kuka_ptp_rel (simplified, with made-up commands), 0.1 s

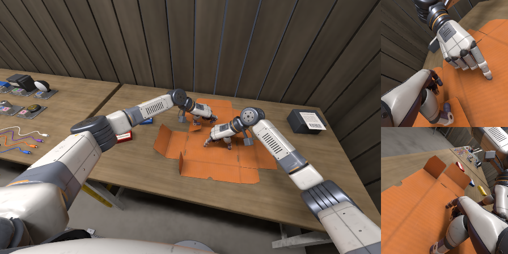R joints 44 20 -46 81 73 -78 -54, 542 -39 14, 1 1 -100, -4 100 1, 70, tips 15 -12 122, 15 101 125, 6 44 75, -10 40 67, -21 39 60. L joints 63 23 -72 64 98 -48 -56, 653 28 37, 15 -15 -98, -20 96 -17, 29, tips 16 -17 107, 16 -77 107, 6 -43 74, -10 -40 66, -22 -39 59. Torso joints 681. Base. Camera 125 13 591, 66 11 -74, 17 -99 0

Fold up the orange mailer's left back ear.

R: GRIP(54.6)
L: PTP_REL {A1 0.81, A2 1.45, A3 0.65, A4 1.36, A5 0.31, A6 -1.34, A7 0.57}
L: GRIP(28.7)
